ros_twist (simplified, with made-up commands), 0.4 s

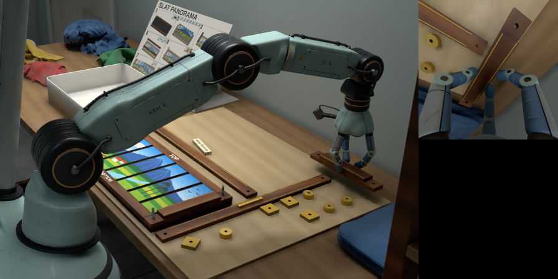R 643 -106 865, -1 0 -100, 100 1 -1, 34, tips 0 -30 147, 19 13 145, -16 13 145. Base. Camera -399 -1019 1561, 51 75 -43, 83 -56 2

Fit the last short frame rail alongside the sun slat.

twist: {linear: {x: -0.001, y: 0.001, z: 0.001}, angular: {x: 0.00, y: 0.00, z: 0.00}}
gripper: {position: 0.019}
thumb: {thumb_x: 0.000, thumb_y: 0.000, thumb_z: 0.000}
index: {index_x: 0.005, index_y: -0.002, index_z: 0.002}
middle: {middle_x: -0.005, middle_y: -0.002, middle_z: 0.001}
cmd_vel: {linear: {x: -0.048, y: 0.064}, angular: {z: 0.000}}
